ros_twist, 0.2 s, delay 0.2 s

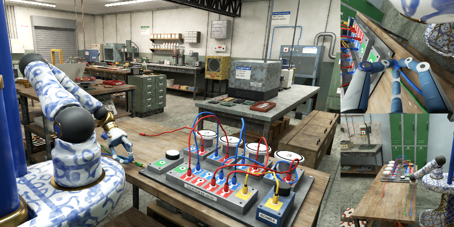R 324 74 903, -1 -75 -67, 1 67 -75, 12, tips 0 -17 143, 12 4 145, -12 4 145. Base. Camera -281 -651 1363, 74 62 -26, 65 -76 3

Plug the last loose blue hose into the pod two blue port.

twist: {linear: {x: 0.016, y: 0.004, z: 0.033}, angular: {x: 0.00, y: 0.00, z: 0.00}}
gripper: {position: 0.000}
thumb: {thumb_x: 0.000, thumb_y: 0.028, thumb_z: -0.015}
index: {index_x: -0.035, index_y: -0.017, index_z: -0.033}
middle: {middle_x: 0.033, middle_y: -0.017, middle_z: -0.033}
cmd_vel: {linear: {x: 0.000, y: 0.000}, angular: {z: 0.00}}
